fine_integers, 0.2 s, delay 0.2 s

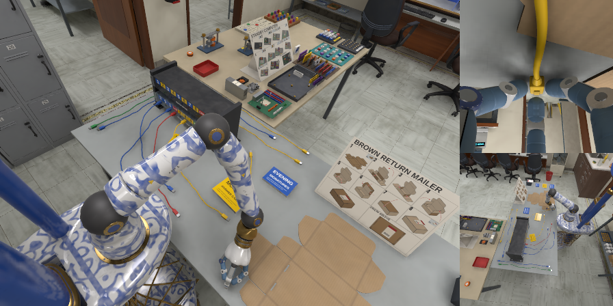R 231 -304 20, -60 -23 -77, -6 -94 32, 16, tips 0 -19 145, 17 10 146, -9 5 146. Base. Camera 36 -385 944, 51 39 -77, 68 -73 8
23119,-30357,2007,26965,-2285,-8856,1622,0,-1863,14502,1651,967,14601,-928,507,14592,0,0,0

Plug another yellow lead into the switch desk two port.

23231,-30337,3556,26964,-2285,-8856,2166,0,-1856,14599,1623,971,14682,-1592,907,14599,2,1,1
